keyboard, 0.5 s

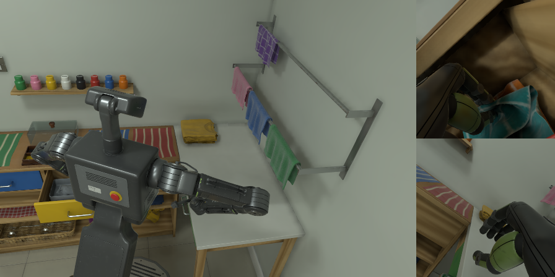R -9 1112 1060, -17 78 60, -21 -62 75, 30, tips 15 25 124, 21 69 125, 4 69 125, -12 70 122, -28 71 109. L -505 1348 1303, -6 92 40, 13 40 -91, 1, tips 12 -29 124, 23 -43 123, 5 -47 125, -12 -47 122, -27 -56 108. Base. Camera 1383, 6 60 79, 100 -10 0

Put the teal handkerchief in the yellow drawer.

L> d1 w2 z7 thumb -1 14 8 index 1 -24 7 middle -1 -17 3 ring 0 -10 0 little 0 -4 0
